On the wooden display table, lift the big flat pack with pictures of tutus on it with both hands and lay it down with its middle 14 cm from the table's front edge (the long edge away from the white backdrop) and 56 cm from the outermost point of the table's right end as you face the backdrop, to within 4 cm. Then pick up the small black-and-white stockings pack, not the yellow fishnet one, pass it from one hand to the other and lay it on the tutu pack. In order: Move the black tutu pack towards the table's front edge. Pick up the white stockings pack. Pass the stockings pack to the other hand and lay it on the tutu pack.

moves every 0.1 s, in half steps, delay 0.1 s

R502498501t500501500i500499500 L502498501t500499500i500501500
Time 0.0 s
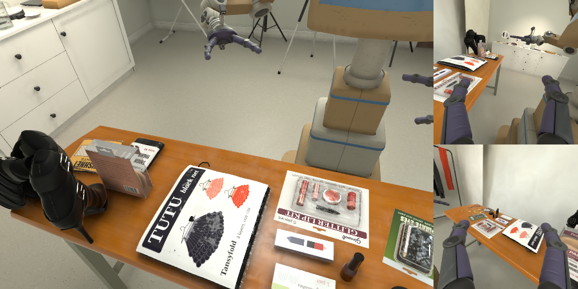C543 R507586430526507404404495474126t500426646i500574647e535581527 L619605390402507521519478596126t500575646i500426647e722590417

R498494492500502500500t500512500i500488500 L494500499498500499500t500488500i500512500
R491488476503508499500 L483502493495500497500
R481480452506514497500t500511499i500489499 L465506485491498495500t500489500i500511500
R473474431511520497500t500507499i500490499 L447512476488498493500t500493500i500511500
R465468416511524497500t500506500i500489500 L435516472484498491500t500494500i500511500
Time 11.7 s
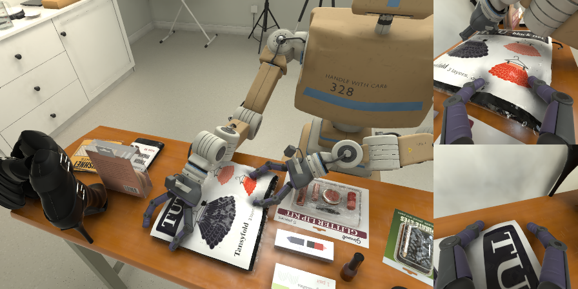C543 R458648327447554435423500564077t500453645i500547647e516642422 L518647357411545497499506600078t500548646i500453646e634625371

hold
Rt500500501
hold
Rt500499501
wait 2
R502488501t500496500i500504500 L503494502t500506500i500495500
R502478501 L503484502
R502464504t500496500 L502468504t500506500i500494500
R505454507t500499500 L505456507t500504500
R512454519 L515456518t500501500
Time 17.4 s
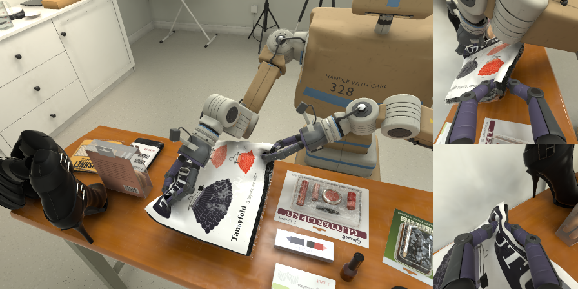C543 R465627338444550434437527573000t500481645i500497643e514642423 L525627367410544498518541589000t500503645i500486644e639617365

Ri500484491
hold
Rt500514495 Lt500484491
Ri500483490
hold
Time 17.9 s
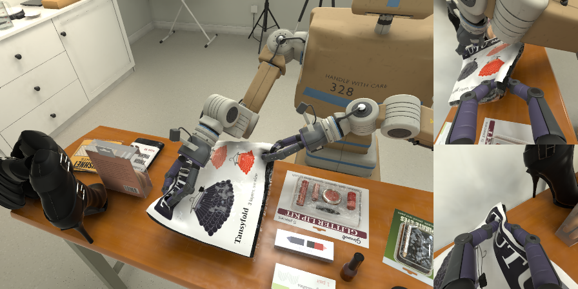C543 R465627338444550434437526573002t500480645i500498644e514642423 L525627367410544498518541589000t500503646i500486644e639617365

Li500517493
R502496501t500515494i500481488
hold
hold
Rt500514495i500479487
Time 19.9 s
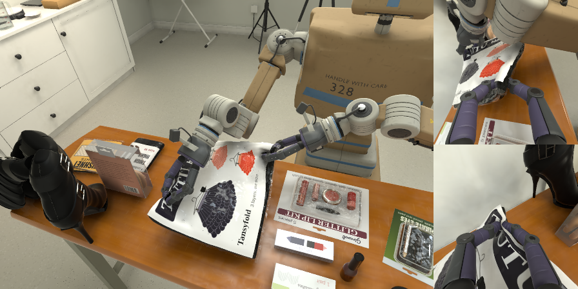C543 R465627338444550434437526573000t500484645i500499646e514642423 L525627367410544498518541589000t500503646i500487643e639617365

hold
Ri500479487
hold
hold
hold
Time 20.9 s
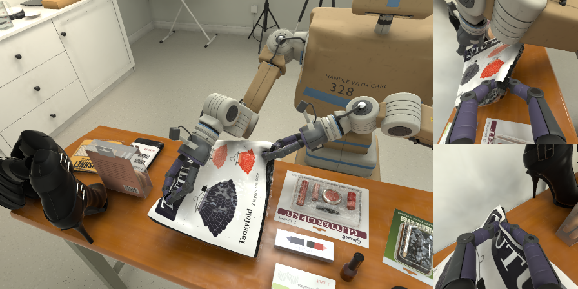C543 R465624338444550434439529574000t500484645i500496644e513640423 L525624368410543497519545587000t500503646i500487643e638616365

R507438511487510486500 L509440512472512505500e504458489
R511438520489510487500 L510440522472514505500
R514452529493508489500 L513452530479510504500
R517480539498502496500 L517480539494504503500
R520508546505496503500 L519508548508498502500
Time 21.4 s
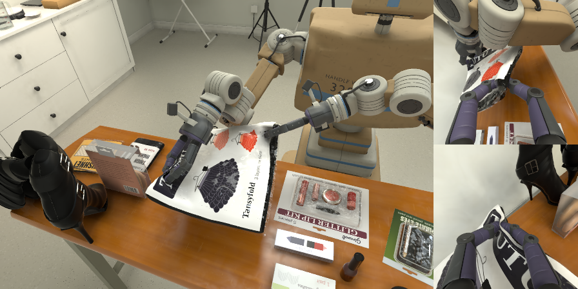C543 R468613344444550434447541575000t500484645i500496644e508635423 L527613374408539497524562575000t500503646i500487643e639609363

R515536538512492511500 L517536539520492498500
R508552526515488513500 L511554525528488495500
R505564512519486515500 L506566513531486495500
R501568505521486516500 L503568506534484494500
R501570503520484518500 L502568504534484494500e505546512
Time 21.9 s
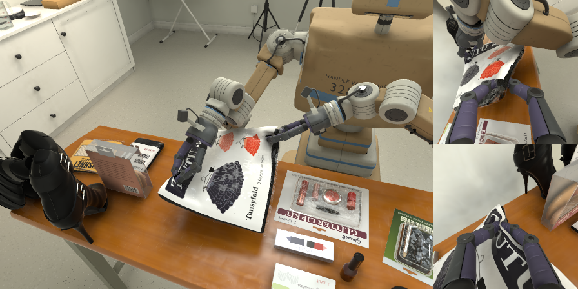C543 R470627350445553435436523573000t500484645i500496644e509645431 L529627380410543497517541589000t500503646i500487643e639621366

R500568504519484515500 L502566504534484494500e506544513
R502558504517486514500 L503560502530486496500e508544514
R501550503513490514500 L503550502528486500500e510544515
R501542503511492513500 L502542501524488502500
R503532502508492509500t500513494i500482489 L502532501520490502500t500485492i500515495
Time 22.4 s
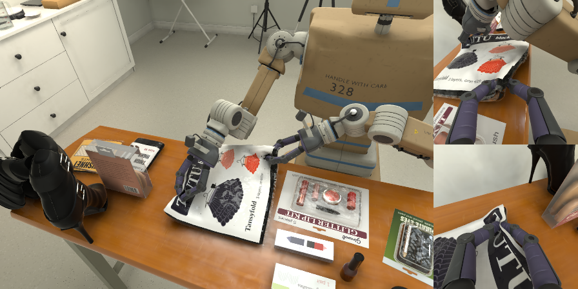C543 R469642350446554436426506567000t500483645i500496644e514653435 L529642380411546498507517598000t500503646i500487643e641631369

R503522502506494506500t500503498i500499497 L504524500515492502500t500500497i500503499
R502512501504496505500t500485501i500528503 L504514500509494501500t500525501i500482504
R502504501t500475501i500545502 L502502501t500539500i500470503
R502494501t500473500i500547501 L502492501502498501500t500537500i500469502
R503484502t500477499i500531499 L502484501t500530497i500473500
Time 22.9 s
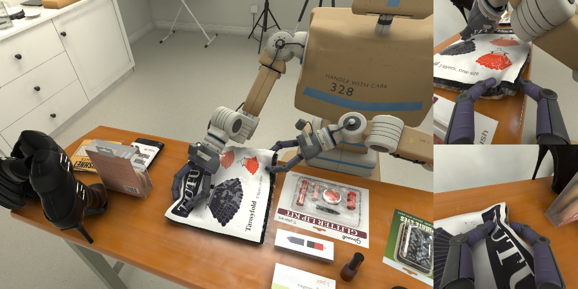C543 R469646350446555436424500564053t500463646i500533648e516656437 L529646380411545498501507600055t500537647i500465647e643636371

R504480500t500484499i500512499 L502482501t500513498
Rt500489499 L502486501t500502500i500497500
R502492501t500495499i500499500 Lt500495501i500504500
Rt500500501
Rt500507501
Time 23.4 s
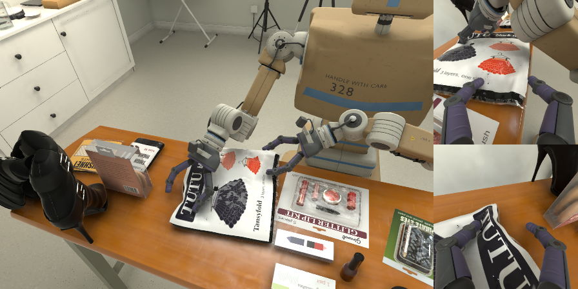C543 R469644350446555436424500564081t500447645i500545647e515655437 L529644380411545498501507600074t500545646i500454646e642636371

Rt500508501 Li500502500
Rt500507500
Rt500505500
Rt500504500
hold
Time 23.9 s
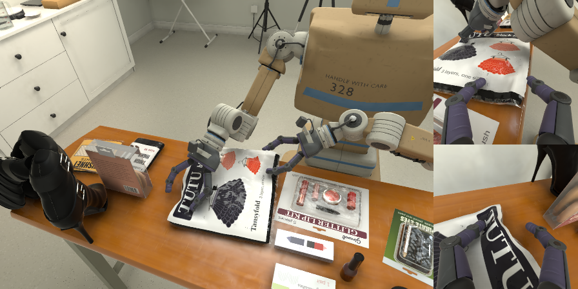C543 R469644350446555436424500564073t500455646i500544647e515655437 L529644380411545498501507600072t500545646i500456646e642636371

R502494501 L503494502
R502484504 L503482502
R506468506 L506468501
R508450509 L511452497497502501500
R507438516t500492500i500506500 L520440489t500499500i500501500e498462480
R499442534500498500500t500480500i500518500 L537438468492504502500t500494500i500508500
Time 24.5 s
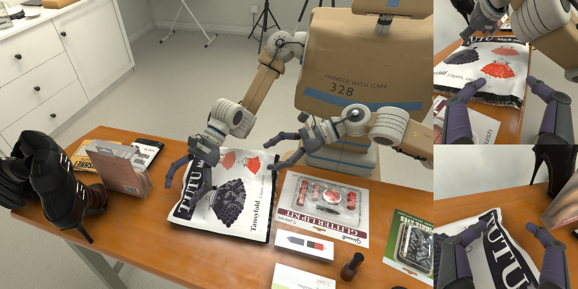C543 R470637351446554436424500564071t500457646i500544647e511651435 L531637379411545498502508600072t500545646i500456647e641631369

R490456554497496501500t500469500i500526501e509506501 L550448448487506502500t500499500i500501500
R476472578497494501500t500477500i500524500e526526508 L564454433482508503500t500493500i500511499
R467484598499494502500e536530505 L571456425479510504500t500499500i500499500
R461492609499494502500t500497500 L574456420479510504500i500499500
R458494605499496502500 L571458421482510503500t500502500
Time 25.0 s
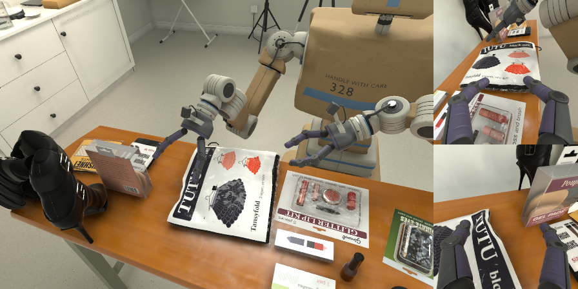C543 R465629367448553433421500561126t500427646i500573647e515654436 L543625366409542497506520598059t500539646i500463646e651626360

R453498598499496502500 L571458421479510504500i500498500
R446504589501494503500 L573458422479510504500
R439516571503494499500 L567460428482508503500
R429526559504494498500 L560464435484508504500
R425528549504494498500 L542474455489506503500
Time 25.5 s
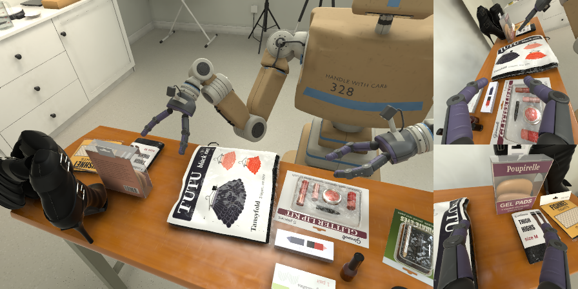C543 R452631391452552429417500556126t500425646i500574647e520653429 L561615345408539498514537592064t500541646i500460646e668620353

R430526545504496500500 L526484475493502500500
R444520537504498500500
R463514525503498499500
R481504512
hold
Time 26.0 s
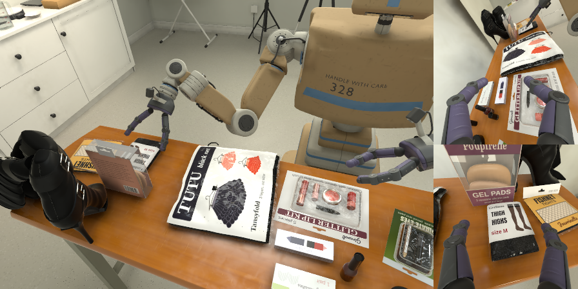C543 R436638401457554428414500552126t500425646i500574647e512644427 L567612339407538498515543589065t500541646i500460646e673617352

hold
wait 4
L502498501
hold
hold
R502498501
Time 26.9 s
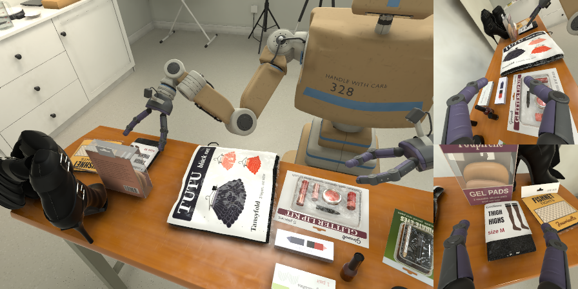C543 R435638401456555428415500552126t500425646i500574647e512645427 L567612339407538498515543589065t500541646i500460646e673617352

R500506500
R499516497
R496532495
R495542493
R494536494
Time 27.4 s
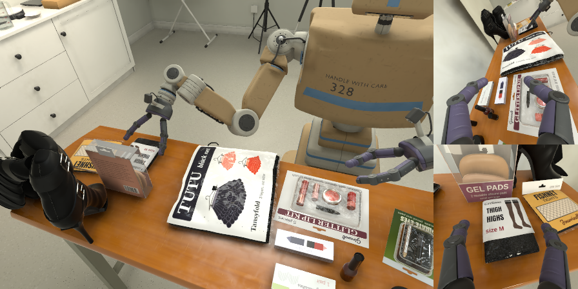C543 R434645400456554428415500552126t500425646i500574647e515645425 L567612339407538498515543589065t500541646i500460646e673617352

R498524496
R500510500
R502502501
hold
Rt500512500i500488500
hold
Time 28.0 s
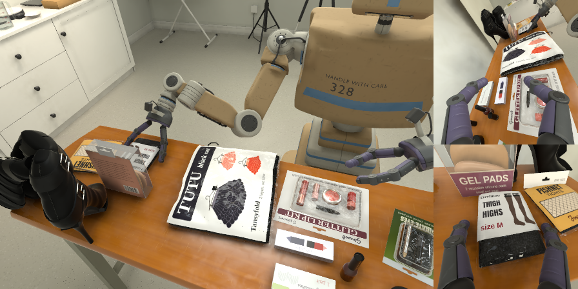C543 R433648399456554428415500552126t500426646i500574647e516645424 L567612339407538498515543589065t500541646i500460646e673617352

Rt500510499i500490499
Rt500507499i500491499
Rt500506500i500489500
Rt500506500i500488500
Rt500506500i500488500
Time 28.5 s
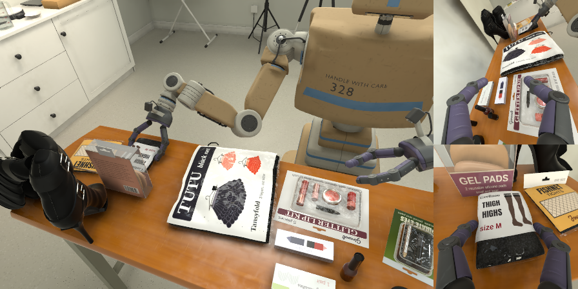C543 R433648399456555428415500552095t500442646i500554647e516645424 L567612339407538498515543589065t500541646i500460646e673617352

Rt500507500i500490500
Rt500507500i500495500
Rt500508500i500496500
Rt500505500i500499500
Rt500501500i500492500
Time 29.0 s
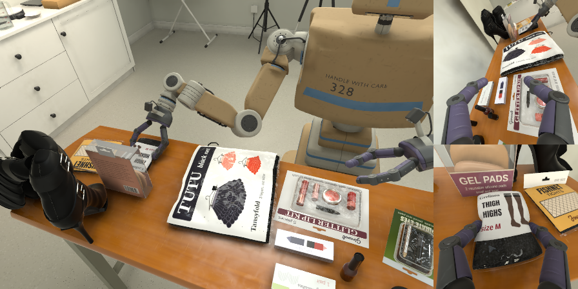C543 R433648399456555428415500552078t500452646i500546647e516645424 L567612339407538498515543589065t500541646i500460646e673617352

Rt500505500i500484499
Rt500509500i500479498
R502492501t500512499i500481497
R503484502t500510499i500486498
R508466502499502502500t500508499
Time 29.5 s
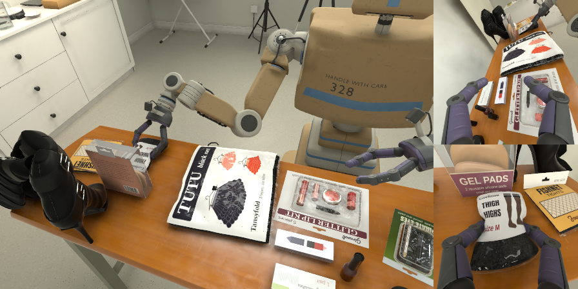C543 R434647399456555428415500552052t500460646i500528645e516645424 L567612339407538498515543589065t500541646i500460646e673617352

R515448502499506502500i500495500
R524430502496512502500t500504500
R532418500493518505500i500498501
R534424497492518507500i500499501
R530440496493514505500
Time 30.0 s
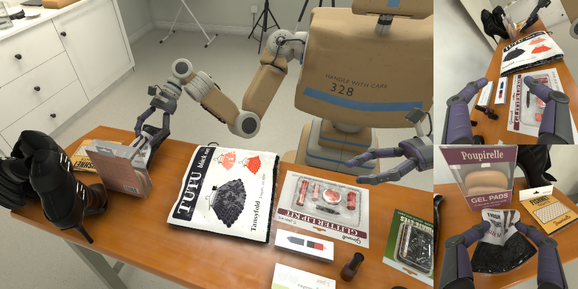C543 R439631399446551433422499562043t500465646i500525646e515649430 L567612339407538498515543589065t500541646i500460646e673617352

R519464499495508501500t500499501i500511501
R509482501t500491501i500519501
hold
Rt500493500
hold
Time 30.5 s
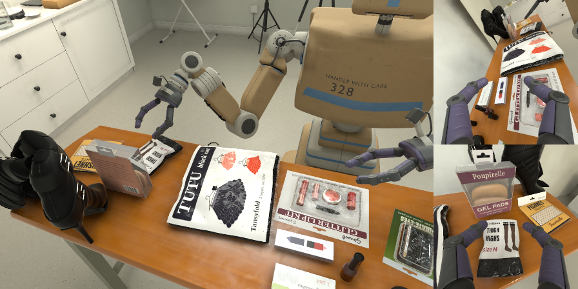C543 R441626399443549433424500565068t500457647i500542647e514650432 L567612339407538498515543589065t500541646i500460646e673617352

R503498502t500493500i500508500
R506502501500502500500t500482500i500519500
R508510502501504498500t500471500i500530500
R511518504504506498500t500478500i500525499
R514524504504508498500
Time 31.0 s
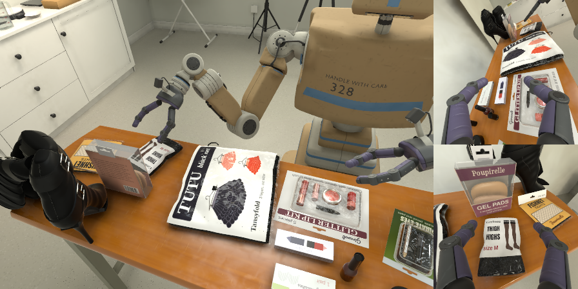C543 R442628399443550435425501566115t500434647i500565648e514652433 L567612339407538498515543589065t500541646i500460646e673617352

R516528504504510498500t500494499
R517528503504508498500
R517528503504508498500t500499500
R514530504502508497500t500501500
R510534503502506497500
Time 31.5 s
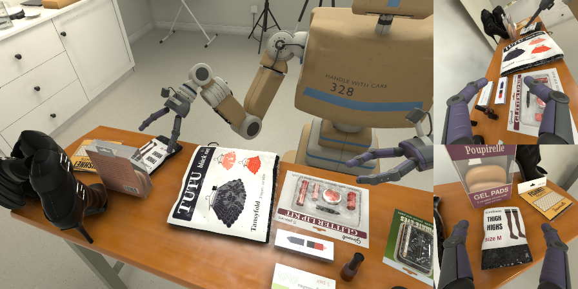C543 R446637400439553442431500572126t500425646i500574647e518659441 L567612339407538498515543589065t500541646i500460646e673617352

R507536500501504498500
R501540498
R499538497
R499528497
R498518499
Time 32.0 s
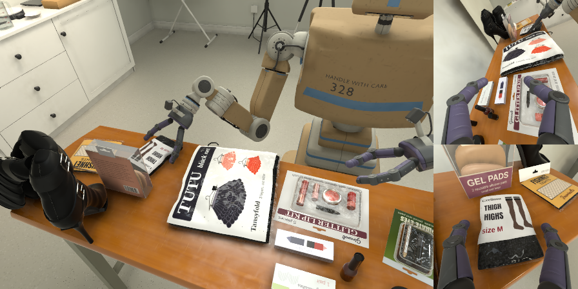C543 R446648399438554443433500574126t500426646i500574647e527664441 L567612339407538498515543589065t500541646i500460646e672617352

R499508502
hold
hold
R502496501t500508500i500492500
Rt500512500i500488500
Rt500511500i500488500
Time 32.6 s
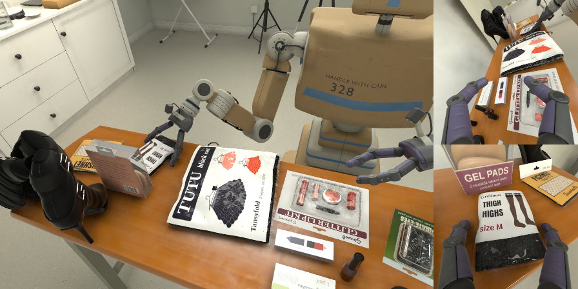C543 R446649400438555443433500574126t500427646i500572647e528664440 L567612339407538498515543589065t500541646i500460646e672617352

Rt500509499i500489499
Rt500506500i500489500
Rt500505500i500489500
Rt500506500i500488500
Rt500507500i500488500
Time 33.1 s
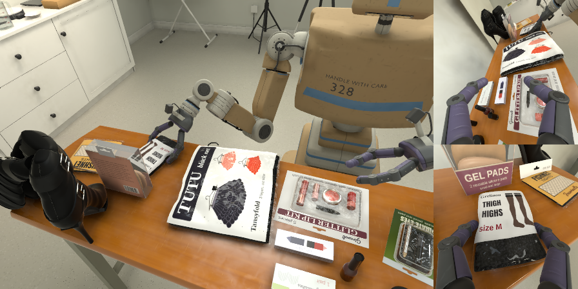C543 R446649399438555443433500574095t500442646i500554647e528664440 L567612339407538498515543589065t500541646i500460646e673617352

Rt500508500i500489500
Rt500508500i500495500
Rt500508500i500495500
Rt500508500
Rt500498500i500497500
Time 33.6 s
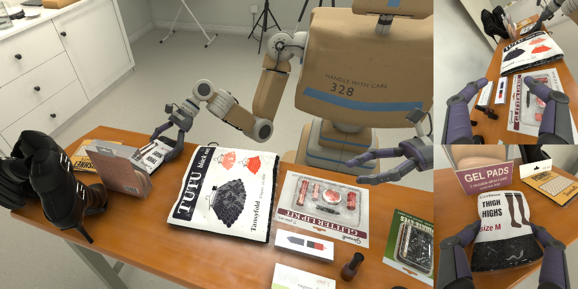C543 R446649399438555443433500574073t500453646i500543647e528664440 L567612339407538498515543589065t500541646i500460646e673617352

Rt500502500i500490499
Rt500507500i500483498
Rt500512499i500480497
R502494501t500513499i500482497
R502490501t500510499i500488498
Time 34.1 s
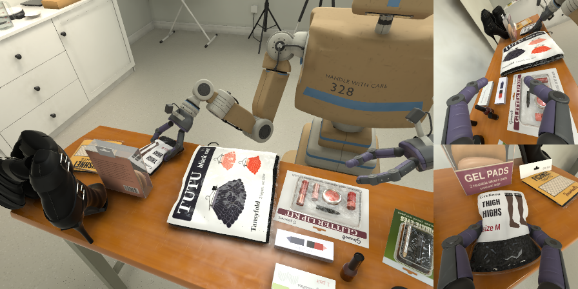C543 R446649399438555443433500574056t500458646i500531645e528664440 L567612339407538498515543589065t500541646i500460646e673617352

R502482501i500493499
R503468502i500497501
R507456500
R512444495499500502500t500502500i500499501
R514438492498500503500
